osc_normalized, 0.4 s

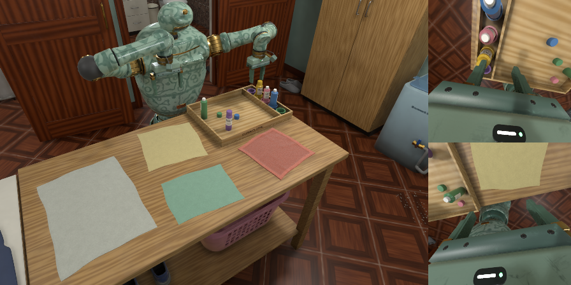R 382 -154 210, 0 0 -100, 0 -100 0, 110. L 432 312 154, 1 1 -100, 0 -100 -1, 56. Base. Camera 1393 -556 795, -65 41 -64, 53 85 0

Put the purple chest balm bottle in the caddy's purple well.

[0.000, 0.000, 0.000, 0.000, 0.000, 0.000, -1.00, 0.167, -0.380, 0.017, 0.000, 0.000, 0.000, -0.01, 0.000, 0.000, 0.000]
